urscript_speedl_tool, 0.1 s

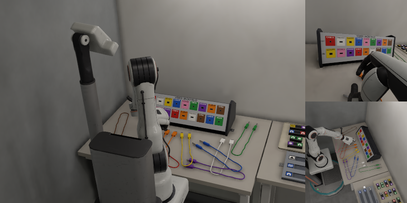R -72 1120 1676, -19 93 32, 85 0 52, 17, tips 24 39 154, 25 93 156, 9 62 105, -14 58 94, -30 55 85. Base. Camera 1178, -3 50 87, 100 7 0

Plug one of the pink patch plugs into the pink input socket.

speedl(in_tool([0.015, -0.056, -0.016, -0.08, 0.04, 0.15]), a=5)
rq_move(224)
set_thumb([0.000, 0.000, 0.000])
set_index([0.000, 0.000, 0.000])
set_middle([0.000, 0.000, 0.000])
set_ring([0.000, 0.000, 0.000])
set_little([0.000, 0.000, 0.000])
set_base([0.000, 0.000, 0.00])
